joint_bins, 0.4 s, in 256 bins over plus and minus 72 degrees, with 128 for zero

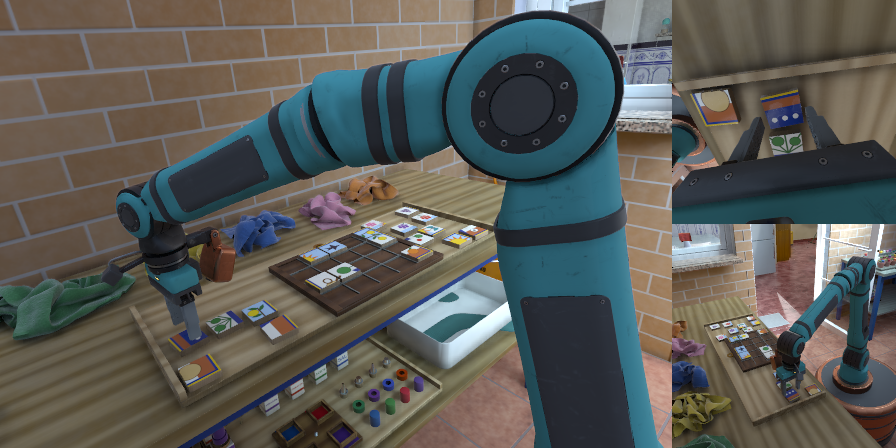R joints -28 8 102 0 70 107, 647 305 53, 0 0 -100, 98 18 0, 58. Camera -20 380 457, 79 -49 -37, -55 -83 -9

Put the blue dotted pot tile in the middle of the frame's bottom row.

128 128 128 128 128 128 135
